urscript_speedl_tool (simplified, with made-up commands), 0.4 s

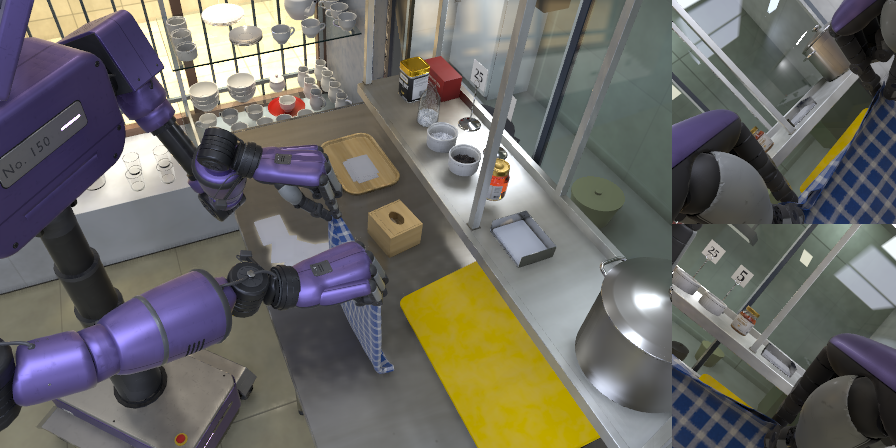R 74 1060 785, 52 84 16, 78 -54 32, 0, tips 27 67 219, 29 93 221, 11 79 110, -17 75 98, -38 73 89. L -23 1058 1039, 48 87 4, -87 48 9, 0, tips 27 -65 218, 29 -91 220, 11 -79 109, -18 -75 98, -38 -73 89. Camera 1476, -1 73 69, 100 1 0

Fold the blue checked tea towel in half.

right: speedl(in_tool([0.003, 0.116, 0.011, -0.06, -0.02, 0.03]), a=5)
right: rq_move(255)
right: set_thumb([0.000, 0.000, 0.000])
right: set_index([0.000, 0.000, 0.000])
right: set_middle([0.000, 0.000, 0.000])
right: set_ring([0.000, 0.000, 0.000])
right: set_little([0.000, 0.000, 0.000])
left: speedl(in_tool([-0.052, -0.107, 0.000, -0.01, -0.03, -0.04]), a=5)
left: rq_move(255)
left: set_thumb([0.000, 0.000, 0.000])
left: set_index([0.000, 0.000, 0.000])
left: set_middle([0.000, 0.000, 0.000])
left: set_ring([0.000, 0.000, 0.000])
left: set_little([0.000, 0.000, 0.000])
